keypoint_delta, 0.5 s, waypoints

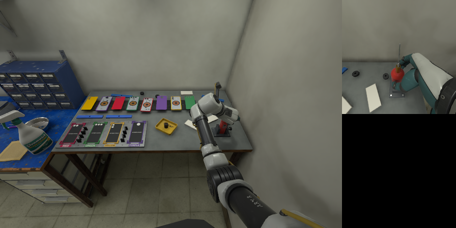R 300 548 561, 16 84 52, 95 0 -31, 44, tips 14 17 125, 24 75 126, 7 77 126, -10 41 58, -22 41 53. Base. Head -13 42. Camera 682, 0 69 73, 100 0 0

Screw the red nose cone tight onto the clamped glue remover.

R554500507403499439384499539t501500500i500500500m500499500r500500506l500499506 B500500500
